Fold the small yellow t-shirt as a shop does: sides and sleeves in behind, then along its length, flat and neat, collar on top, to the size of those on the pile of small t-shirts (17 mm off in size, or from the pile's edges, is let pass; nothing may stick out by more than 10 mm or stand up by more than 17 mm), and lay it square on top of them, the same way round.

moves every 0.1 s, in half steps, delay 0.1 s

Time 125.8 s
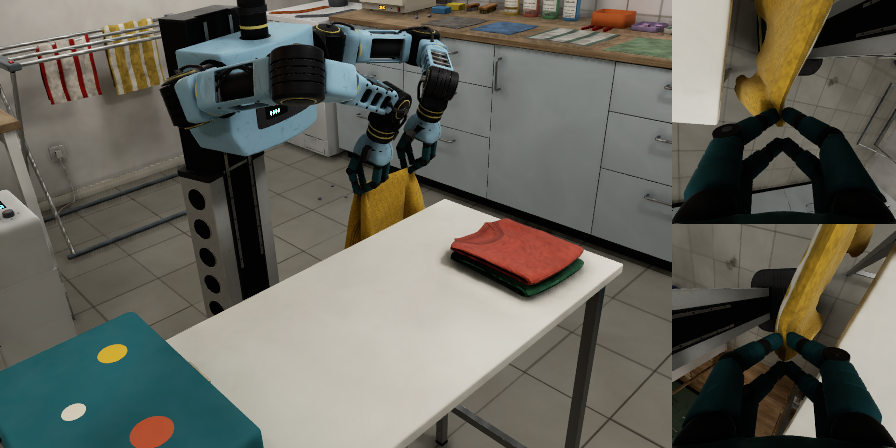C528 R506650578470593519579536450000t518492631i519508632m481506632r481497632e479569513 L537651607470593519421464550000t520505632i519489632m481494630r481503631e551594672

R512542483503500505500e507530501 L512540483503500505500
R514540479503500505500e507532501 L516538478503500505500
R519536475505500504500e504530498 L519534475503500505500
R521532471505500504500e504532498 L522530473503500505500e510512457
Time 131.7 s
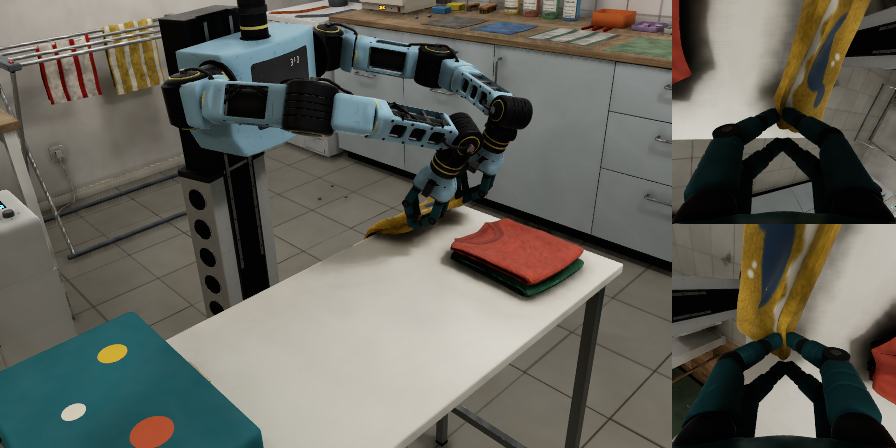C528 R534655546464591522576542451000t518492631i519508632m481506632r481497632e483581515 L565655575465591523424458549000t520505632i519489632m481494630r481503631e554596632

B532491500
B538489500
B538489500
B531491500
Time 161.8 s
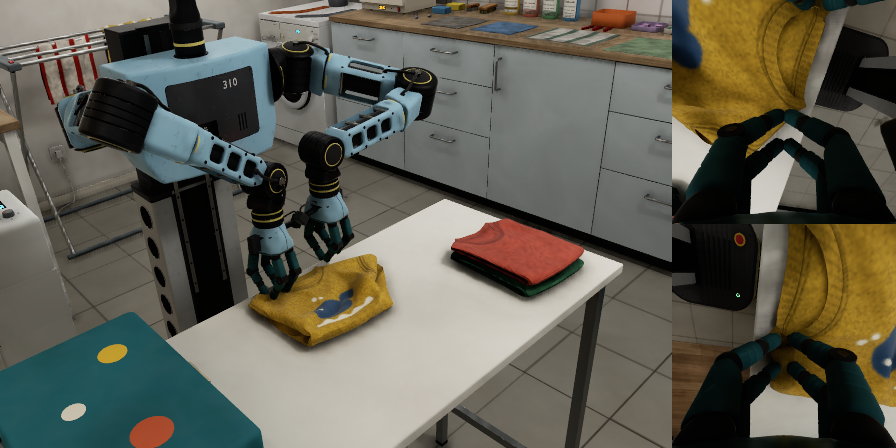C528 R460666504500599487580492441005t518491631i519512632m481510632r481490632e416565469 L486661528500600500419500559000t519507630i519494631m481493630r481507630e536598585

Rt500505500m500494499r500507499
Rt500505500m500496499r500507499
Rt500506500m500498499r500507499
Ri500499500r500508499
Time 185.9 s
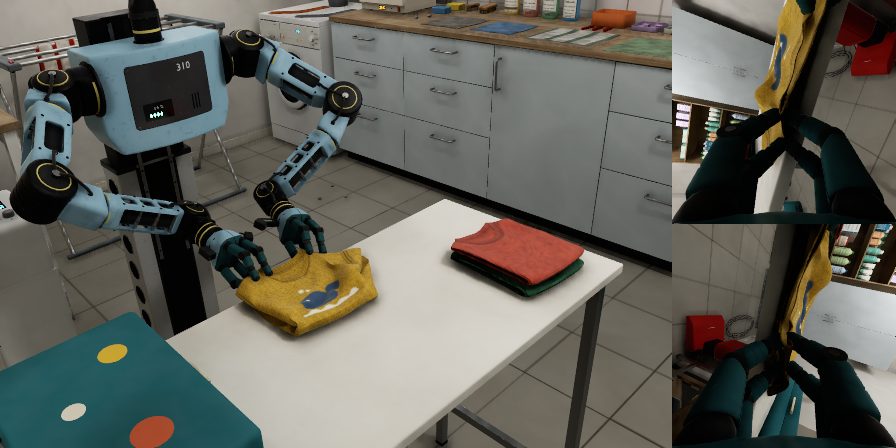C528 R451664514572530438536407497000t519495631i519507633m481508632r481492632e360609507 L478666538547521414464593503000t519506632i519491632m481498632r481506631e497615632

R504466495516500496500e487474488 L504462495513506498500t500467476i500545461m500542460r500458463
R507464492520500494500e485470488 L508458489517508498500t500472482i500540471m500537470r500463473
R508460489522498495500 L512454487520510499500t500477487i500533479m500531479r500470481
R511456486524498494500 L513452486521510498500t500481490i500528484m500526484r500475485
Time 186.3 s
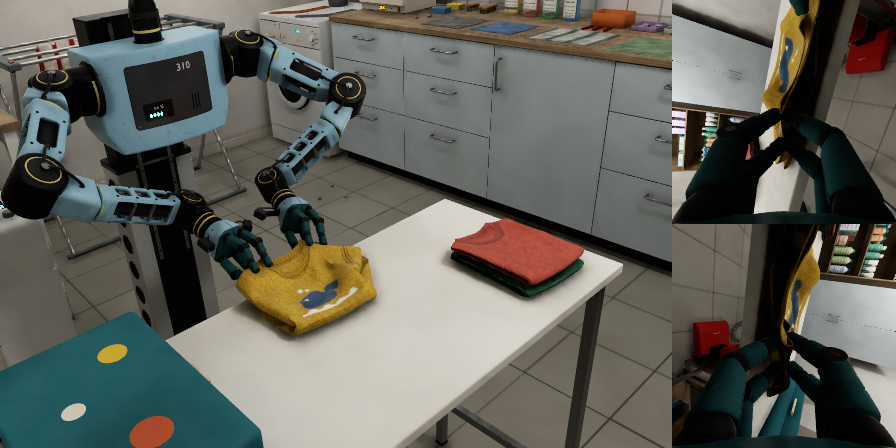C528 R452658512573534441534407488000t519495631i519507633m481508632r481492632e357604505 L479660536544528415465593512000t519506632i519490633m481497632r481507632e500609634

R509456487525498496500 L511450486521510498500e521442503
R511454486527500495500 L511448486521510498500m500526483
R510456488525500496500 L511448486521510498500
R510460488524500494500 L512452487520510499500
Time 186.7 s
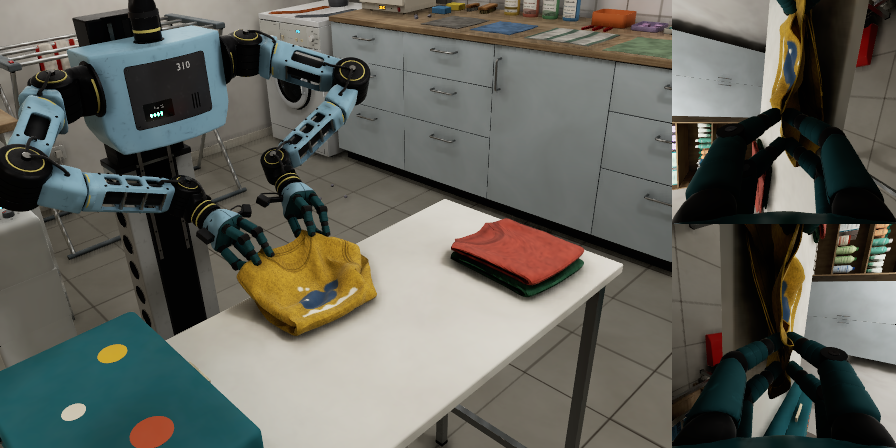C528 R454652510574541447532409474000t519495631i519507633m481508632r481491632e353599503 L481652534540538416467591525000t519506632i519490633m481497632r481507632e503601634

R508464489520500494500 L510458488517508498500
R507470492518500495500 L507466492514508497500
R504480494 L504478495
hold
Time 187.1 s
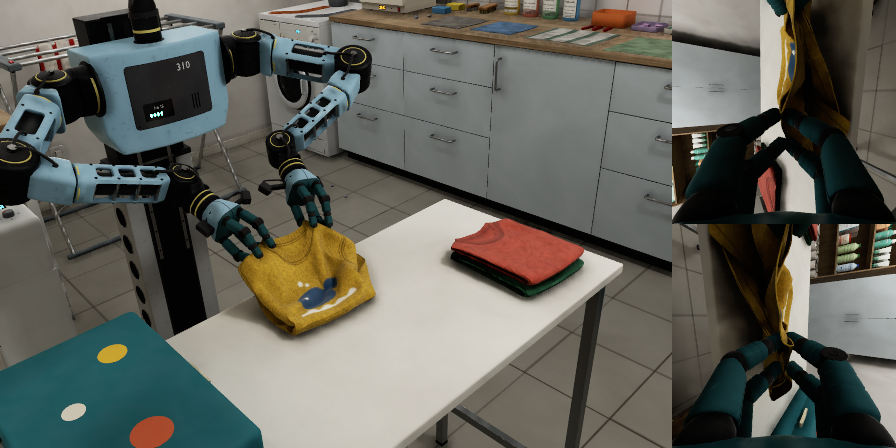C528 R455647509575545451530411465000t519495631i519507633m481508632r481491632e350596502 L482647532536544418470589535000t519506632i519490633m481497632r481507632e504594635

L500496500503500501500
hold
hold
hold
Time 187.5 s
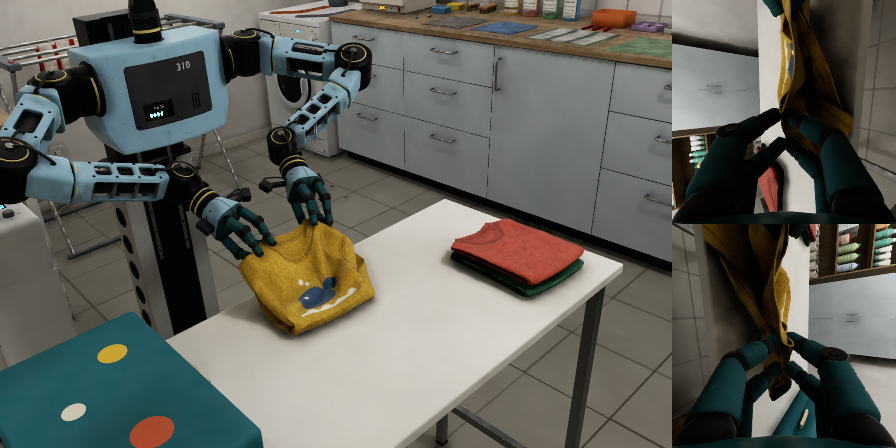C528 R455646508575545452530411465000t519495631i519507633m481507632r481491632e350596502 L482646532536545419469588536000t519506632i519490633m481497632r481507632e504594635

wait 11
Rt500531480m500480487r500521487
Rm500508499r500490500
Rr500489500
Rm500509500r500488501
Rm500511501r500486501
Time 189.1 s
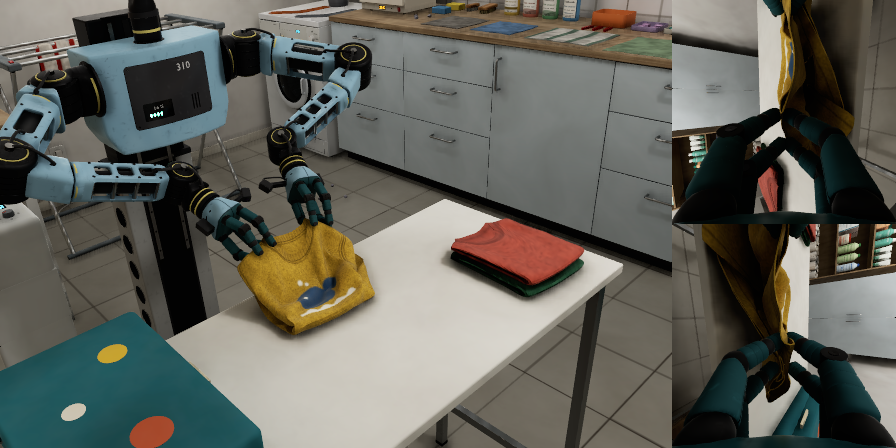C528 R455646508575545452530411465000t519496631i519508633m481514631r481482632e350596502 L482646532536545419469588536000t519506632i519490633m481497632r481507632e504594635

Rm500509500r500486500
Rr500486500
Rr500486499
Rr500486499
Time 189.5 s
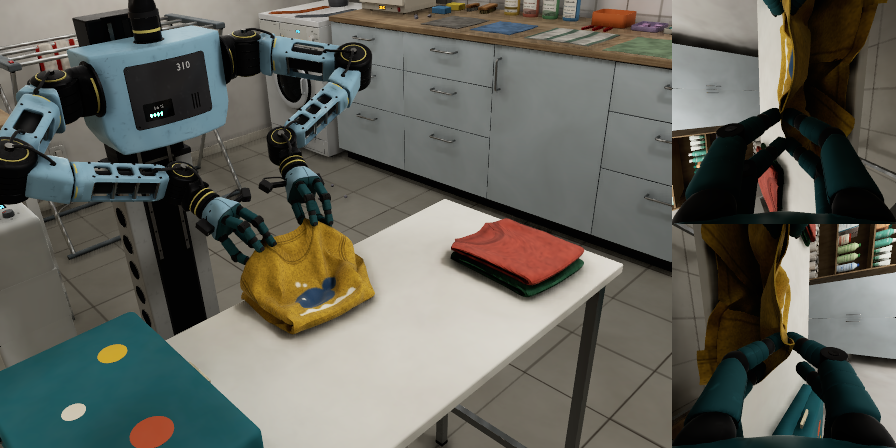C528 R455646508575545452530411465000t519496631i519508633m481522631r481467633e350596502 L482646532536545419469588536000t519506632i519490633m481497632r481507632e504594635

Rr500489498
hold
Rr500496499
hold
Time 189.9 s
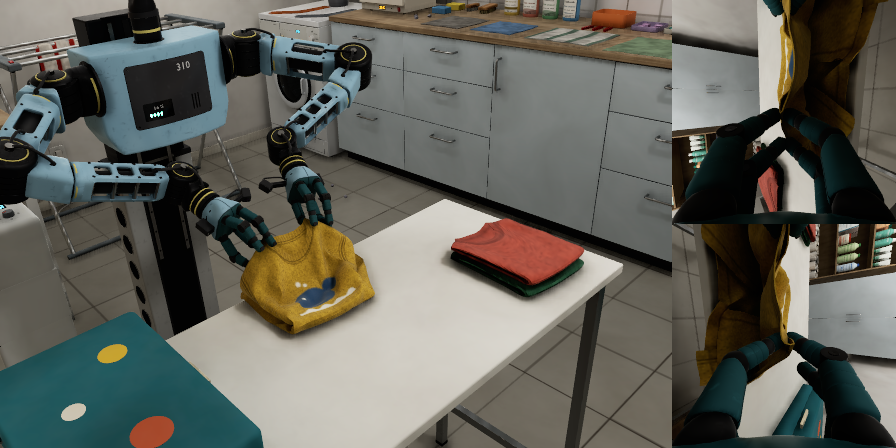C528 R455646508575545452530411465000t519496631i519508633m481523631r481456631e350596502 L482646532536545419469588536000t519506632i519490633m481497632r481507632e504594635

hold
R500492500506500504500e503480496 L500492500505500504500
R501484497512500510500e504470495 L502484499511500508500
R502476495517500516500 L504476495518500513500
R504472494522500520500 L504472494523500520500e503452492
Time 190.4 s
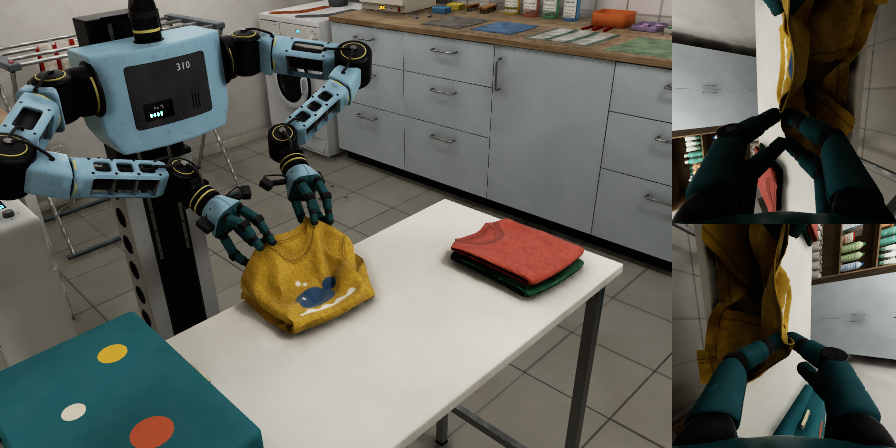C528 R455645508573550454534415460000t519496631i519508633m481523631r481456631e350592501 L483645532534550421466585540000t519506632i519490633m481497632r481507632e505591635

R506468490528500524500 L506468490528500524500t500479488i500531482m500529481r500472483e502442486
R508468489532500527500 L505468488532500527500t500476485i500535477m500533476r500468478
R509468487535500529500 L507468487535500529500t500473483i500539473m500536472r500464474
R509470487538500530500 L508470485536500531500t500471480i500542467m500539466r500461469
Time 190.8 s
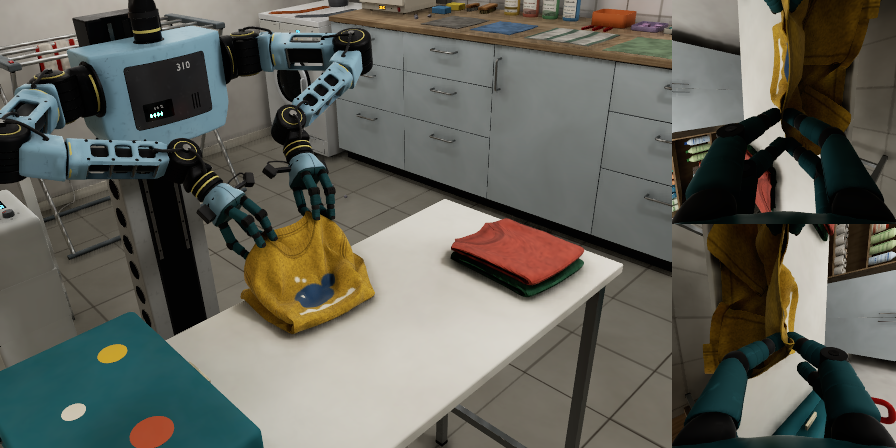C528 R456641506565567463545428448000t519496631i519508633m481523631r481456631e351584501 L484641530527567431455572553000t519506632i519490633m481497632r481507632e505582633

R509472487538500530500 L508472485536500531500t500468477i500545462m500542461r500458464
R510476488537500528500 L508476485534500532500t500466474i500547457m500544456r500456459
R510480488533500526500 L506480486532500528500
R509484491530500523500 L505484488526500525500i500547458
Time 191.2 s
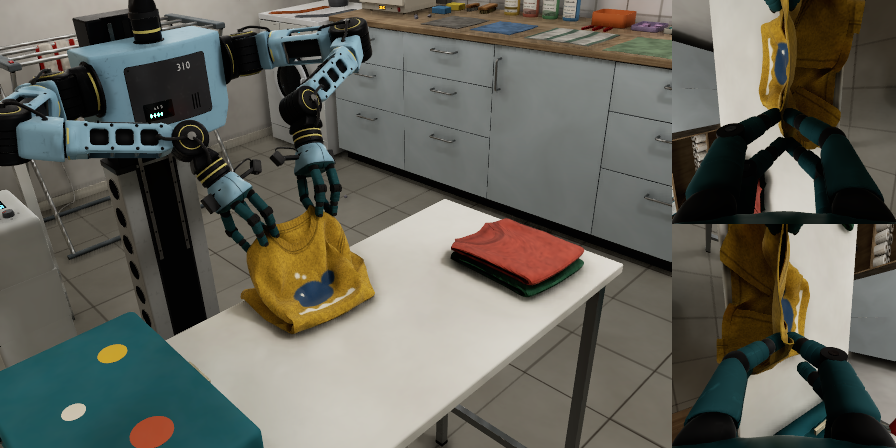C528 R458637504552582478555448435000t519496631i519508633m481523631r481456631e355579501 L486637528514583445444552565000t519506632i519491632m481498632r481506632e503576629

Re521486503 L503490492517500516500t500468477i500545462m500542460r500458463e491488478
R502494499511500508500 L501494497509500509500t500472482i500540471m500537470r500463472
Lt500477486i500534478m500531477r500469479
Lt500481490i500528484m500526484r500475485
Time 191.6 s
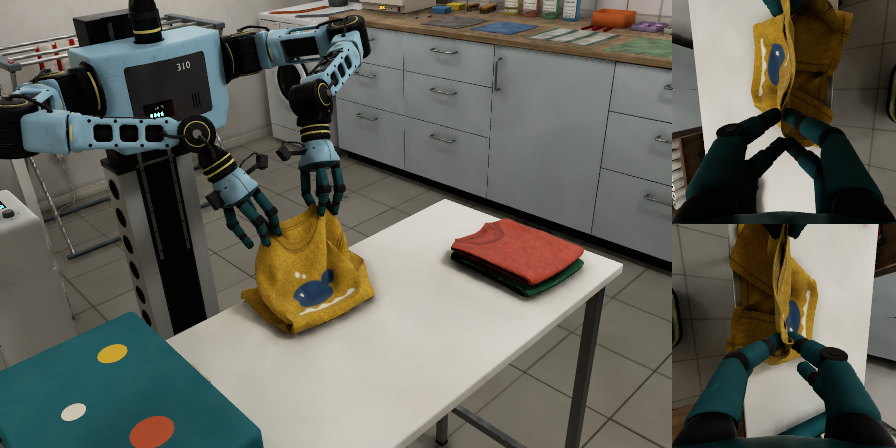C528 R459636503547587486559458431000t519496631i519508633m481523631r481456631e357577502 L486636527507587452441543569000t519506632i519491632m481497632r481507632e502575626

hold
hold
hold
Lt500479489i500531482m500529481r500472483 B502500500
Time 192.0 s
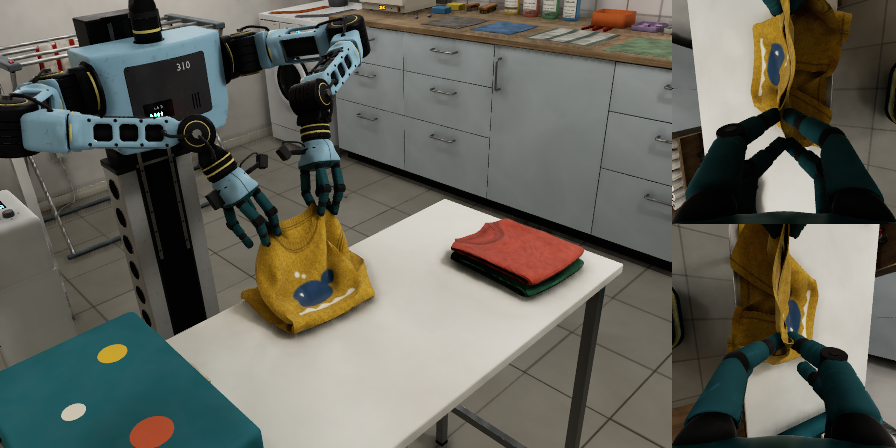C528 R459636503546587486559458431000t519496631i519508633m481523631r481456631e358577502 L486636527507588452441542569000t519506632i519490633m481497632r481507632e502575626

Lt500481490i500528484m500527483r500475485 B507500500
B515500500
B523499500
B531499500
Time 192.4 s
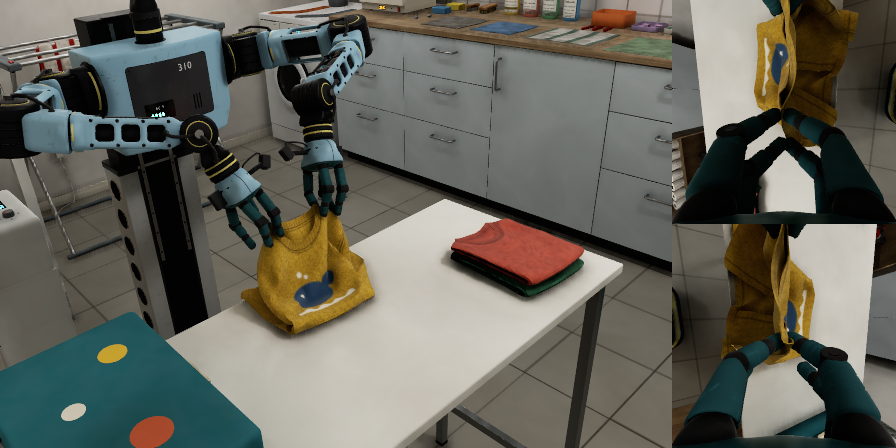C528 R462636499547587486558457431000t519496631i519508633m481523631r481456631e361577498 L489636523507587452441543569000t519506632i519490633m481497632r481507632e506575621

B539499500
B545500500
Lt500478487i500532480m500531479r500470481 B549499500
Lt500481490i500528484m500526483r500475485 B552499500
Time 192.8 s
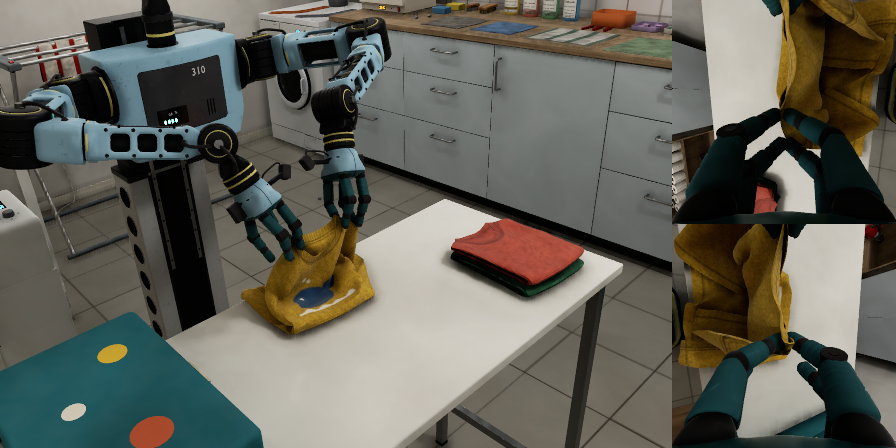C528 R474636485546587486559458431000t519496631i519508633m481523631r481456631e373577484 L501636508507588452441542569000t519506632i519490633m481497632r481507632e517575607

B554499500
B555499500
B554499500
B552499500
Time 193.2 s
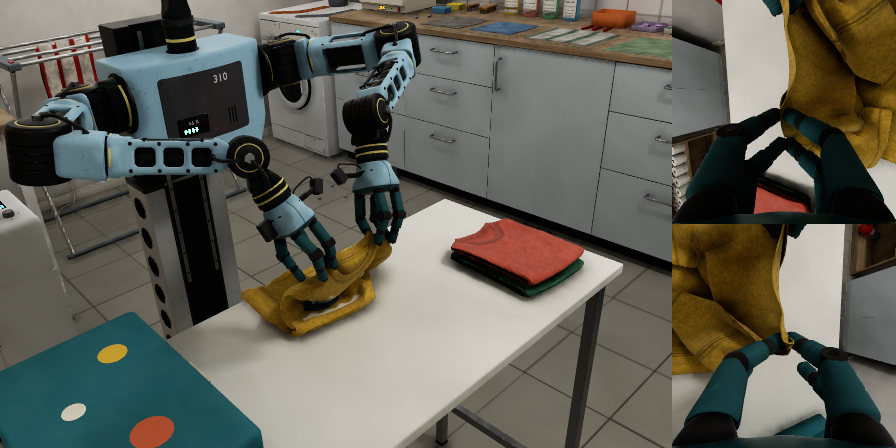C528 R488636467546587486559458431000t519496631i519508633m481523631r481456631e387577466 L516636491507588452441542569000t519506632i519490633m481497632r481507632e532575590

B549499499
B545499499
B538499500
B531500500
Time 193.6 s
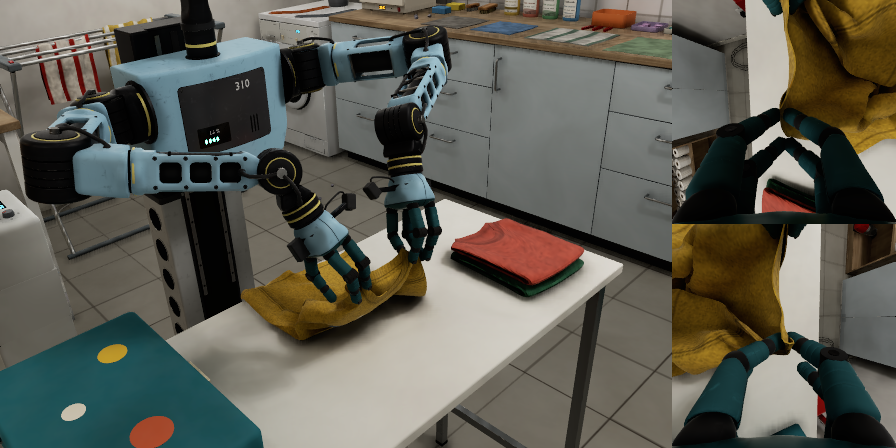C528 R500636452546587486559458431000t519496631i519508633m481523631r481456631e399577451 L528636476507588452441542569000t519506632i519490633m481497632r481507632e544575575

B524500500
B516500500
hold
hold
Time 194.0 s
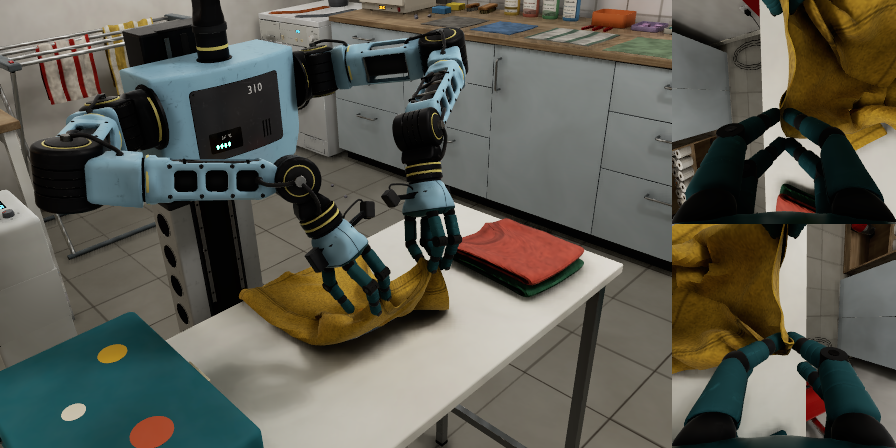C528 R505636447546588486559458431000t519496631i519508633m481523631r481456631e404577446 L533636470507588452441542569000t519506632i519490633m481497632r481507632e549575570

hold
hold
hold
hold
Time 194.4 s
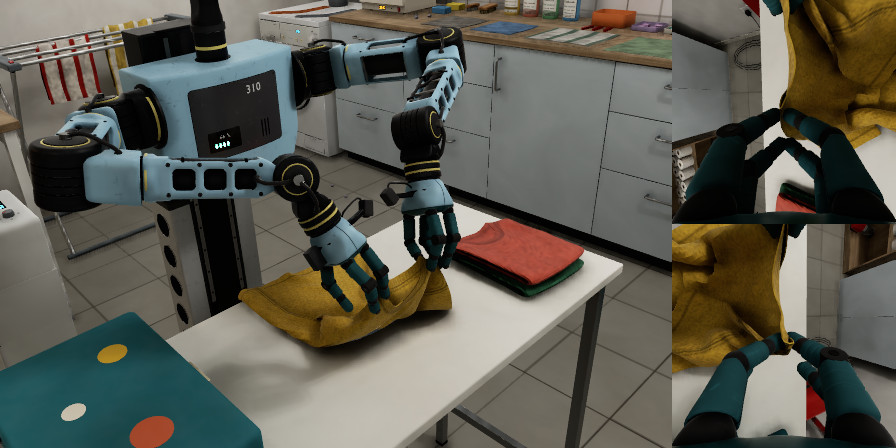C528 R505636447546587486558458431000t519496631i519508633m481523631r481456631e404577446 L532636471507587452441543569000t519506632i519490633m481497632r481507632e549575570

hold
hold
hold
hold
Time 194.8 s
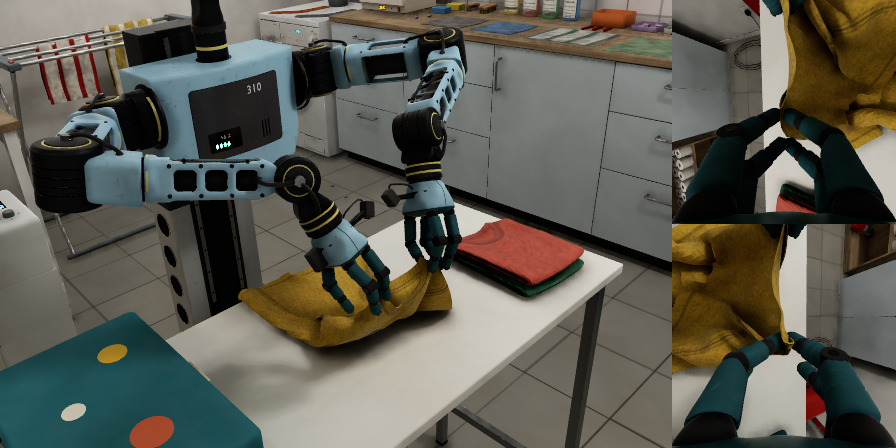C528 R505636447546587486558458431000t519496631i519508633m481523631r481456631e404577446 L532636471507587452441543569000t519506632i519490633m481497632r481507632e549575570

hold
R505504493 L505504493
R512508485 L512508485
R520514477501500502500 L519514475
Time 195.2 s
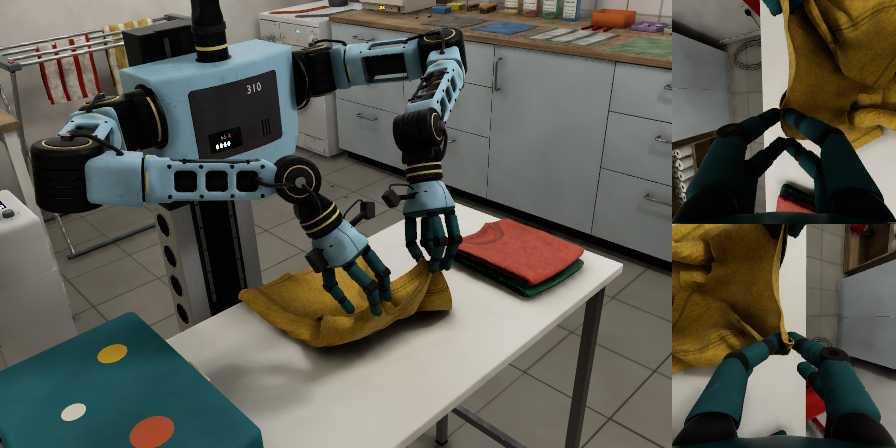C528 R506637446546587486558458431000t519496631i519508633m481523631r481456631e405577446 L533637470507588452441542569000t519506632i519490633m481497632r481507632e548575569

R523518470 L523518470503500501500
R524522468501500502500 L524522468
R525524465501500502500 L525524465503498501500
R526526462500500504500 L527528464503498501500t500478487i500533480m500531479r500470481
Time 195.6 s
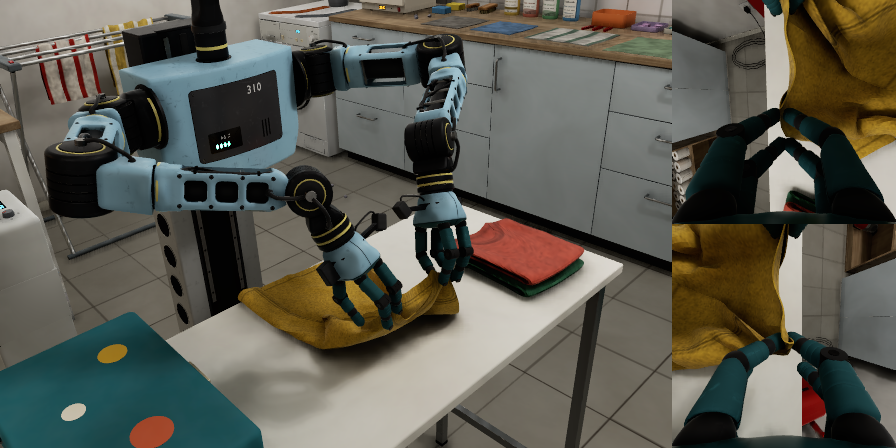C528 R510640441545588486559459431000t519496631i519508633m481523631r481456631e409580447 L537640464507588454441541569000t519506632i519490633m481497632r481507632e547578564

R526532462 L527532461504498500500t500475484i500537475m500535474r500466476
R526536462503502505500 L527536464505500502500t500472482i500540470m500538469r500463472
R525540465503502505500 L525540465505500502500t500469479i500543465m500541464r500460467
R524542468504502507500 L521542467505500502500t499467476i500546460m500543459r500457462
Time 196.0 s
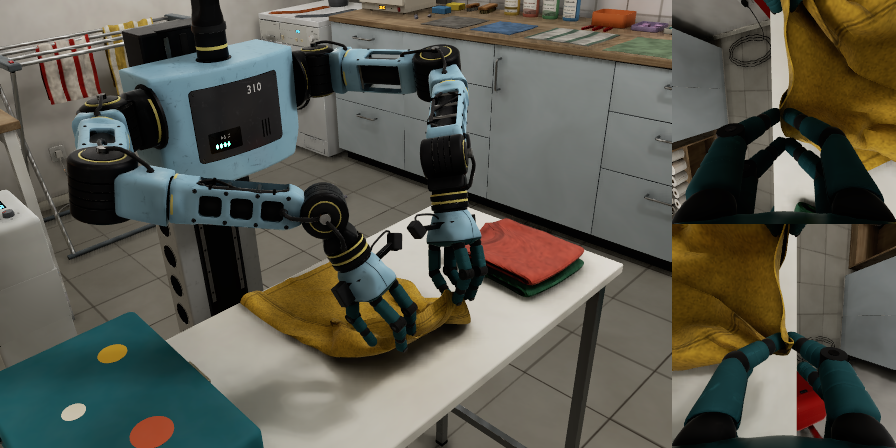C528 R514646434542590488560462430000t519496631i519508633m481523631r481456631e415583448 L542646458506590457440538571000t519506632i519491632m481497632r481507632e544582557

R520544469504502507500 L520544469506498504500t500466474i500547458m500544456r500456459
R519544470504500507500 L519544470506498504500
R518542473505500504500 L519542472506498504500
R516538474505500504500 L516538474506500504500
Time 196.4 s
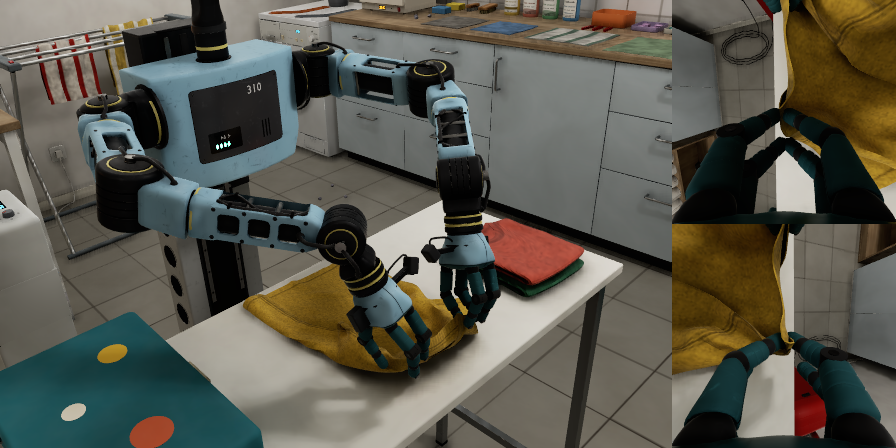C528 R518654429538592490562467429000t519496631i519508633m481523631r481456631e423588451 L545654453504592460439533572000t519505632i519491632m481497632r481506631e539587550

R515534477505500504500 L515534477
R514528479 L514530479504500503500
R512524483504502503500 L512524483504500503500
L506516490
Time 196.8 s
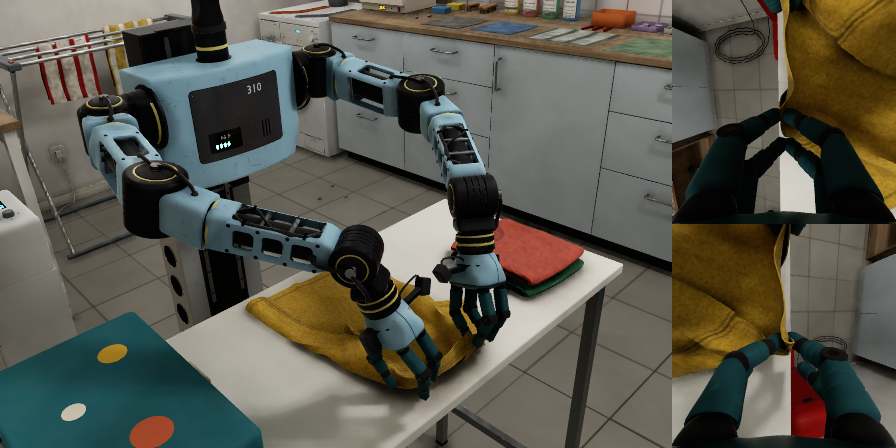C528 R521659425536593493562470428000t519496631i519508633m481523631r481456631e430593455 L548659449501593463438530573000t519506632i519491632m481497632r481506631e533592543

R502508495
Lt500470479i500543466m500540465r500461468
Lt500475485i500536475m500534474r500467477
Lt500480489i500529483m500527482r500474484
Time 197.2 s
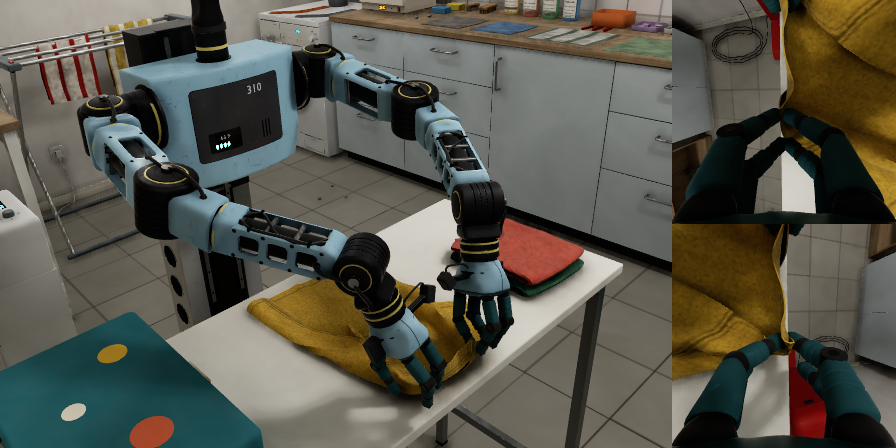C528 R521660424536593493562471427000t519496631i519508633m481523631r481456631e431594456 L548660448501593464438529573000t519506632i519490633m481497632r481507632e531593542

Lt500481490i500528484m500526483r500475485
L499498503
R497496504
hold
R496496505
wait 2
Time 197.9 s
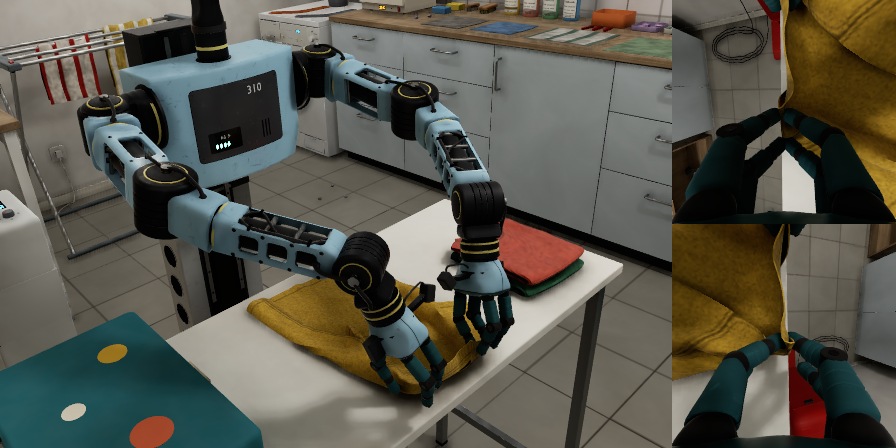C528 R521660424536593493562471427000t519496631i519508633m481523631r481456631e431593456 L549660448501593464438529573000t519506632i519490633m481497632r481507632e531593541

hold
R499498503497500499500t500516490i500463471m500497500r500520501 L499500503499500498500i500528484
R500500500t500483499i500498492m500499500r500522500 L500500500496500497500t500489493i500519489m500516489r500484490
R502502499496500497500t500473499i500521495 L502502499495500496500t500505498i500502496m500496497r500501497
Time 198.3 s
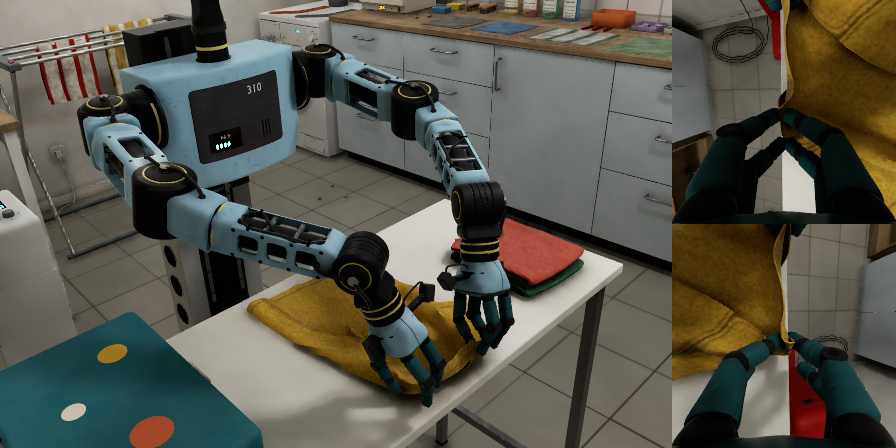C528 R521660424536593492562470427000t519494630i519508633m481521631r481468632e431593456 L549660448502593463438530573000t519506632i519490633m481497632r481507632e531593542

R503502496495500496500t499471499i500523495m500501500 L504502498494500496500t500516499i500489498m500482499r500514499
R504502495495500494500t500485500i500521500 L504502498494500496500t500517500i500486499m500481500r500515500
R504502495493500495500t500501501i500505502 L504502498495500496500t500514500
R503502496t500508501i500497502 L504502498495500496500t500505500i500493500m500492500
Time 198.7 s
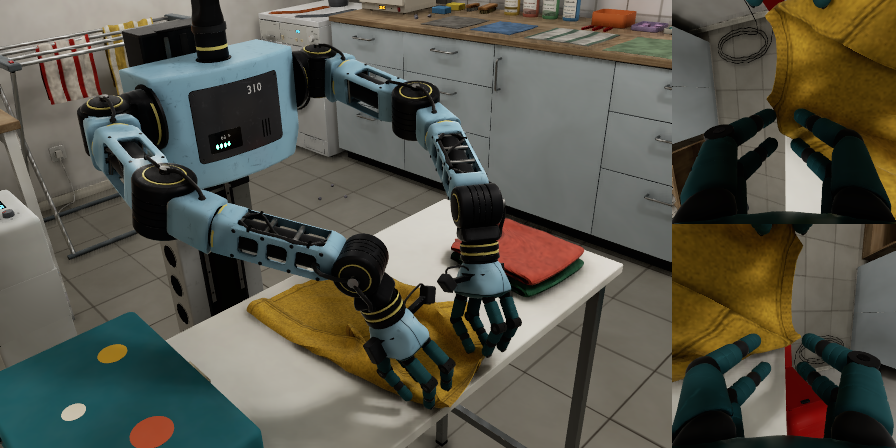C528 R522661423538592490561467428042t519470630i519528629m481522631r481477631e430594456 L549661447504592461439533572026t519522631i519479631m481480631r481520631e532594542

R501502497495500496500t500508501i500495502 L501502497495498496500i500498500
hold
R498498501 L499498503
R494486505e500488496 L496484506
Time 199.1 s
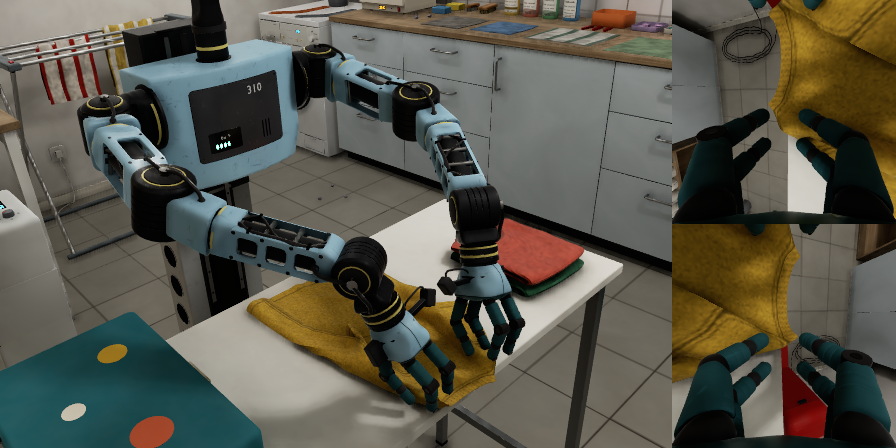C528 R522661422540591488560464429029t519477631i519523631m481522631r481477631e430594456 L550661446506591459439536571029t519523631i519477631m481477631r481522631e532594542

R491472509 L495470512e513478507
R487456514 L490456516
R483446515 L489448522
R481446516 L489446522
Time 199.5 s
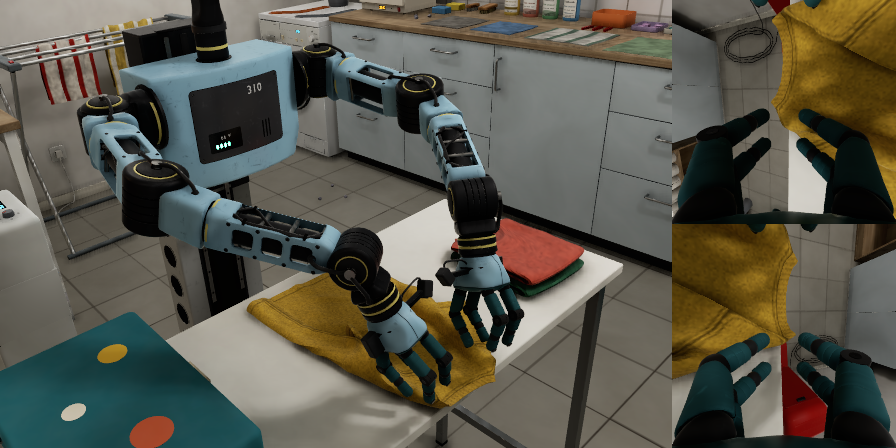C528 R521656424540591488560464429029t519478631i519523631m481522631r481477631e427590453 L549656448506591459439536571029t519523631i519477631m481477631r481522631e535589545

R482450514 L490450521
R478458518503500505500 L488458524504500503500
R474462524505500509500 L482464531509500504500
R466462535509500513500 L476462541514500506500
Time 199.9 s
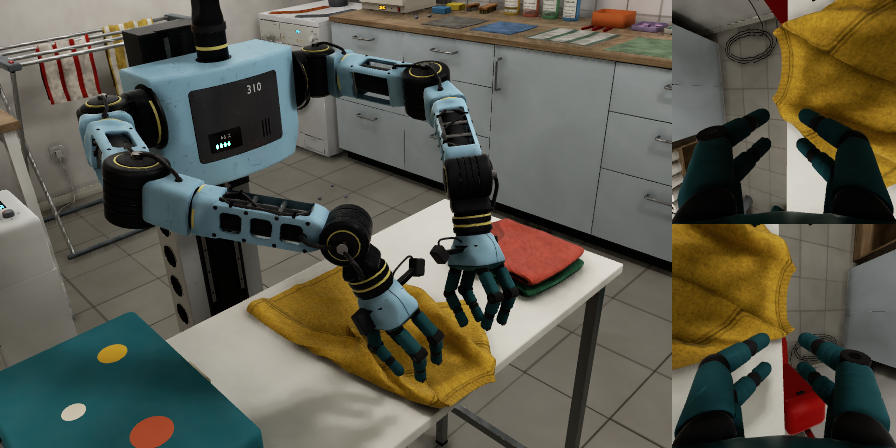C528 R518648426539592488561465429029t519478631i519523631m481522631r481477631e423585451 L547649451505592460439535571029t519523631i519477631m481477631r481522631e539585549

R460458541511500517500 L470456551520500508500
R452452547513502520500 L467450559522500509500e511466517
R449448550514502522500 L463448564523498511500e511466517
R449448550515502521500 L465450563523498511500e508466516
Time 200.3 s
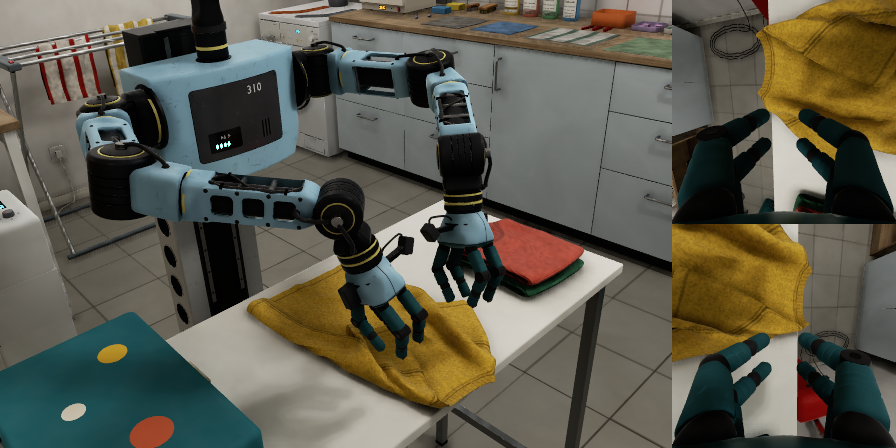C528 R511641433530595494563476426029t519478631i519523631m481522631r481477631e419581449 L542641460501595470437524574029t519523631i519477631m481477631r481522631e541579553

R453452549515500521500 L466452560523498511500e505468515
R456458542513502520500 L469458554521500510500
R464464536511500517500 L474464545518500509500
R477476525508500512500 L482476531514500506500
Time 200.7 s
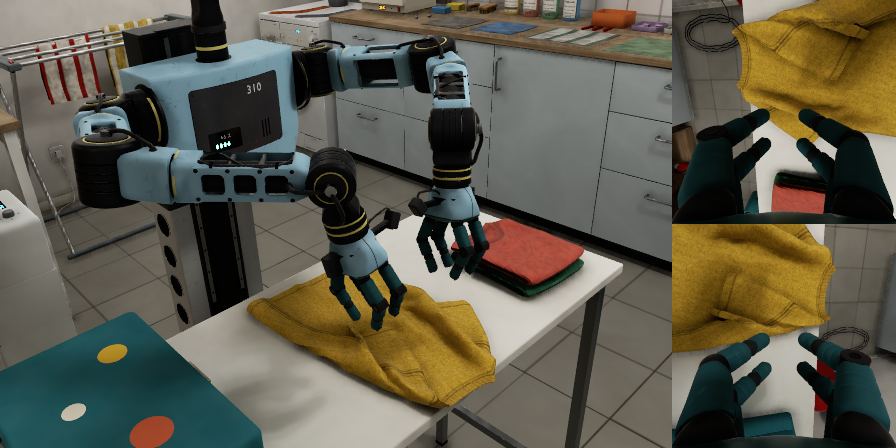C528 R503634440519598500565487425029t519478631i519523631m481522631r481477631e416577449 L537634469497598481436513575029t519523631i519477631m481477631r481522631e543575556

R487486514
R494496505502500504500 L495494507
hold
L498498501500500500500
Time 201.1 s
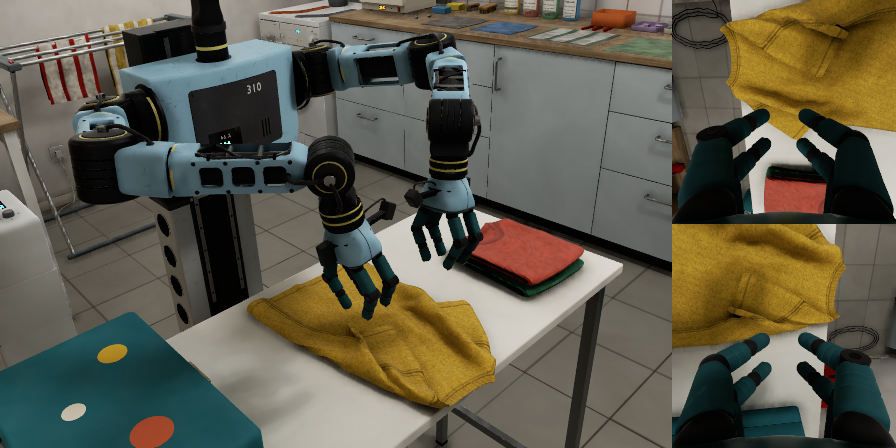C528 R502633442517599502565491424029t519478631i519523631m481522631r481477631e416576449 L536633471495599485435509576029t519523631i519477631m481477631r481522631e543574556

hold
R496500506500496500500t500502499i500496499m500496499r500504499 L500502504t500490500i500510500m500505500r500490500
R495504512498490501500t500510497i500484495m500484495r500516495e503498501 L501506506500504500500
R492508515499482503500t500505499i500492498m500492498r500507498e501496502 L503510510502508499500t500496500i500504500m500505500r500495500
R492510520497476504500t500511497i500482494m500482494r500517494 L503514510504512498500t500497500i500504500m500505500r500496500
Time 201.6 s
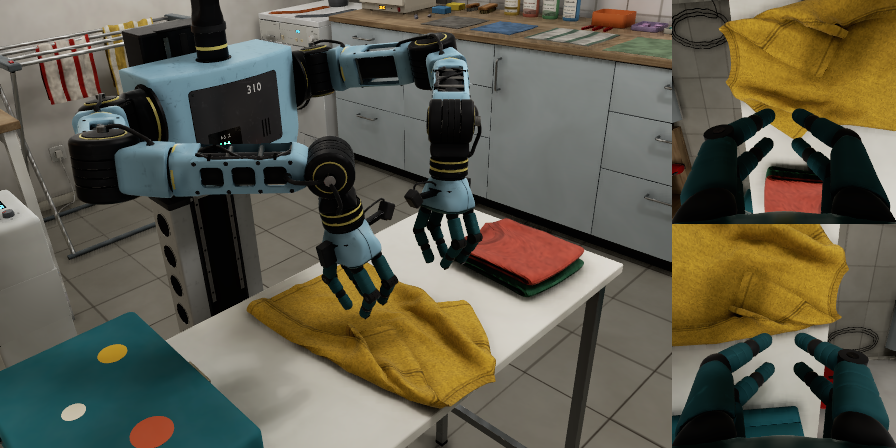C528 R501634443516599502568491427013t519484629i519513628m481513628r481487628e416576449 L536634471495599485437509577013t519514631i519485631m481482631r481515631e543574557

R491510522497470504500t500495502i500508503m500508503r500492503 L504516512503514496500m500505500
R490512525497466504500i500509503 L505518513503516496500t499500500i500501500m500501500r500499500
R489516526497464504500 L504520516503518496500t500493497i500512495m500512495r500488495
R488516529497460504500 L505522518505518497500t500499500i500501500m500501500r500499500
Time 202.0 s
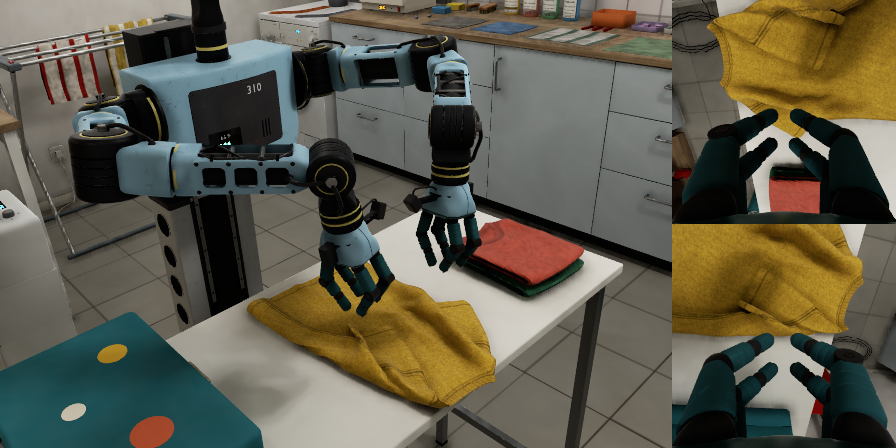C528 R500636447513599504580491441022t519480631i519518631m481518631r481481631e416576449 L537637473495599487444508582010t518513630i519487630m481486631r481512631e543576557

R487518531496458505500 L505522518505520497500t500493498i500511496m500512496r500489496
R486518534496456505500r500499500 L506524517505520497500t500489495i500517492m500517492r500483492
R484520535496454505500 L506524517505520497500t500502501i500496502m500497502r500504502
R484520535496454505500 L507526519504522495500
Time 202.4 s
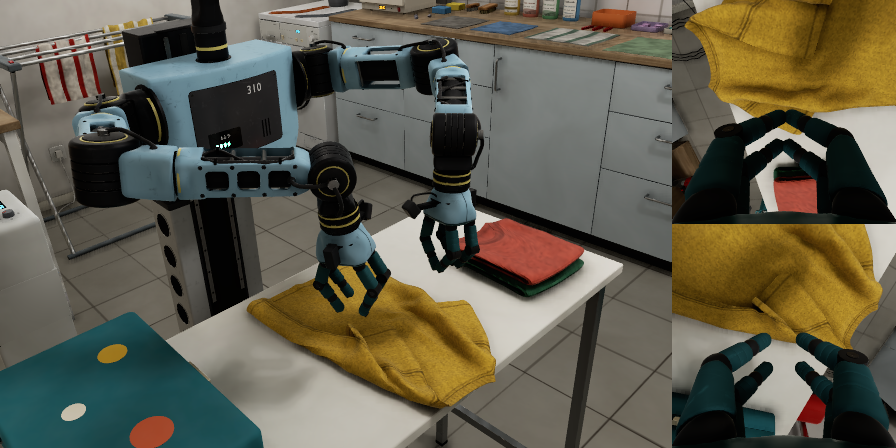C528 R498639452510599504592492462025t519479631i519520631m481521631r481479631e416577449 L538641476496599490453506588000t519508629i519495628m481493629r481505629e544577558

R484520535496452505500 L507526519504522495500
R484520535496452505500e505500502 L507528519504522495500m500497501
R485520537496452505500e505502502 L507528519505522497500
R485520537496452505500e505502502 L507528519505522497500
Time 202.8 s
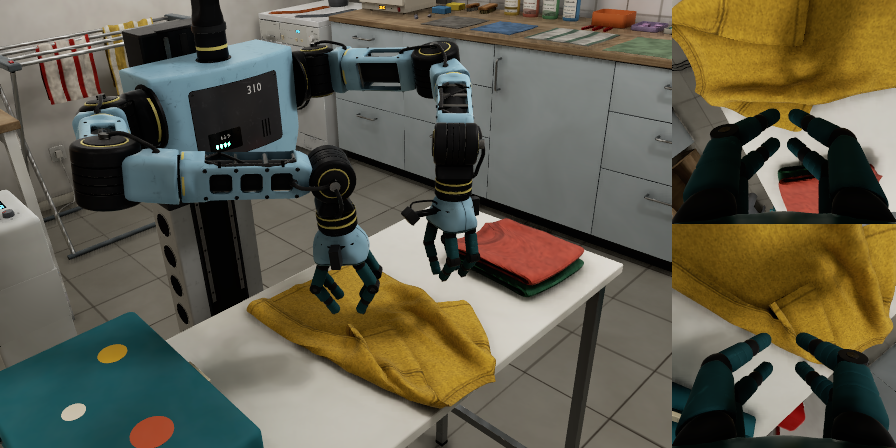C528 R496642457507600503599494489025t519479631i519520631m481521631r481479631e416578449 L540645479497600493465505594008t519512631i519488631m481488631r481512631e544579558

R484520535496454505500 L506526520504522495500r500501500
R486520534496454505500 L505524518504520495500
R485518532496458505500 L504522516504520495500
R487518531497460504500 L505522515505518497500
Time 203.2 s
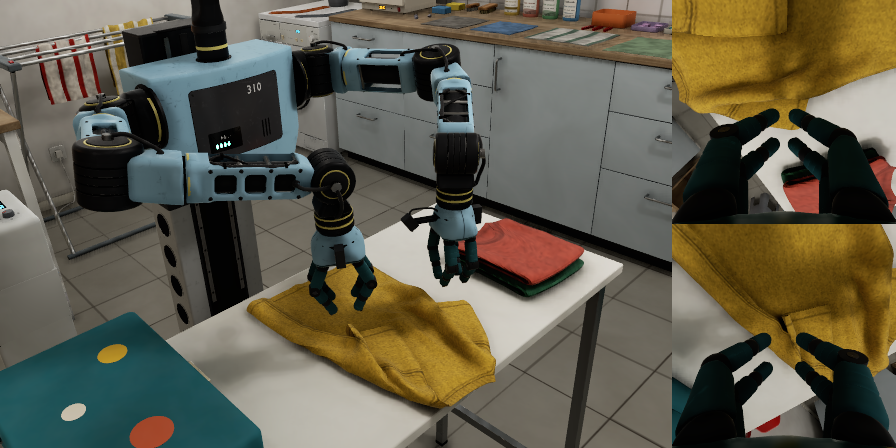C528 R493646462504600502599496515025t519479631i519520631m481521631r481479631e417579449 L541650481498600496476503597009t519512631i519487631m481488631r481513631e545581559

R488516529497462504500 L505520515504518498500
R489514526497466504500 L505520513504516498500
R489512523497470504500 L504516512503514496500
R490512521497472504500 L504514512503512496500
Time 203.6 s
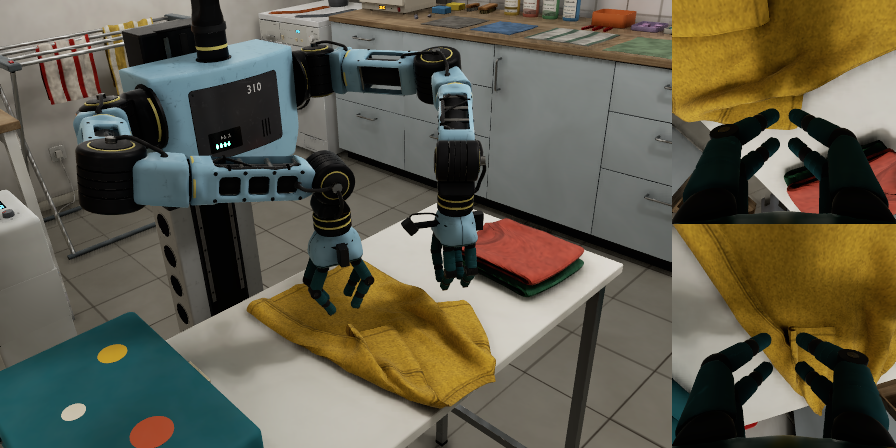C528 R492648467501600501594498534025t519479631i519520631m481521631r481479631e417580449 L542653483499600499486501599009t519512631i519487631m481488631r481513631e545582559

R492508515497478504500 L500510509501510497500
R494504510 L499506507502506499500
hold
hold
